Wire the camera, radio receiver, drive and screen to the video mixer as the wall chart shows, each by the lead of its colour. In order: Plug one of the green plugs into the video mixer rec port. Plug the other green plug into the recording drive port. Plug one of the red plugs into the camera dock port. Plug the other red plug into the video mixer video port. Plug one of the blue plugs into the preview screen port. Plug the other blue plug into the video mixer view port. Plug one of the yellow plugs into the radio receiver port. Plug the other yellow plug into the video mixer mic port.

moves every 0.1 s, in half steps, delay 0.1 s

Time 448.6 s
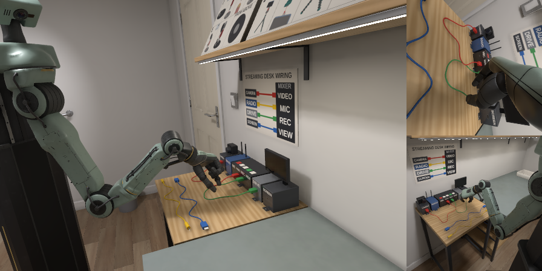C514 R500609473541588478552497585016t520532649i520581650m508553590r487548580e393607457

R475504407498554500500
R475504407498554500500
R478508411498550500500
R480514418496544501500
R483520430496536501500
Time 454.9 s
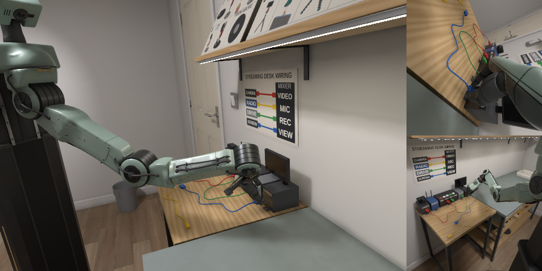C514 R537614453544588516470498595006t519540649i521575650m509554576r487552567e443569437

Rm500500501
hold
R502500500
R509498502
R514496505502502501500
R511496503
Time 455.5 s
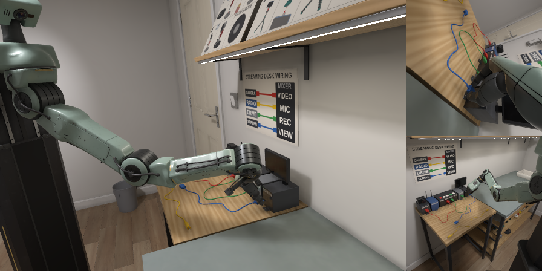C514 R539614453544588516470498595006t520540649i521575651m509554577r487552568e445567437

R507498502
R507500502
R507500502
R507500502
Rt500508498
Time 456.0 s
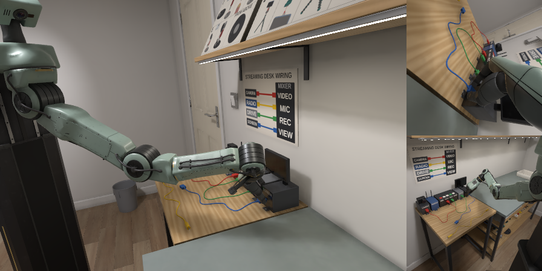C514 R541614454543589516470497595005t520540649i521575651m509554577r487552568e446565437

R504500501t500510497i501489497
Rt500511496i501488496
Rt500513496i501486496m500500499
Rt500514496i502485495r500500499
Rt501515496i503484495
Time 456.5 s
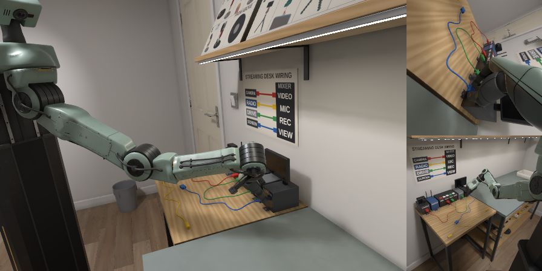C514 R541614454543589516470497595004t520541648i521574650m509554576r487552568e446565437

Ri503483495
Rt501516495
Rt501517494i502482494
Rt503525491i504474490m500500501r500500501
Rt503527490i504472489
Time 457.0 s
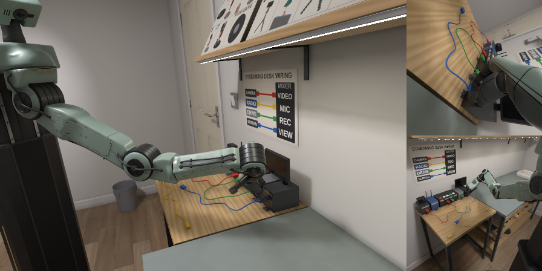C514 R541614454543589516470497595003t519542649i521573650m509554576r487552567e446565437

hold
R506502501i505473489m500500499
R508502500500502498500r500500499
hold
R509502502
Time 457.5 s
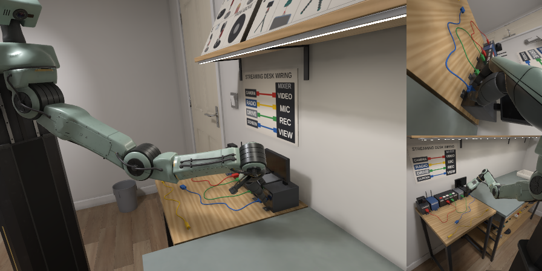C514 R541614454544588516471497596002t518542648i521572650m509554576r487552568e446564437

hold
R511502501
Rt504527489
R513502503
R513504503
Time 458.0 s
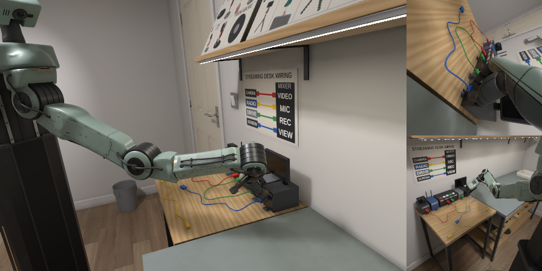C514 R542614454544589516471497596003t519542649i522573650m509554575r487552567e447563437

R513504503
R513504503
R515502502
R516502504
R516504504
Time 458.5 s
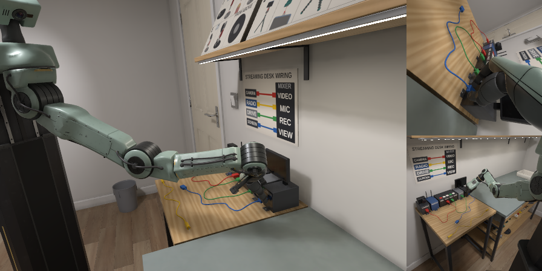C514 R542614455544589516471497596004t520541649i522573650m509554575r487552567e448563437

R513504503
R513504503
hold
hold
R511504503500502500500t502518494i502483494
R509504502t500503499i500497499
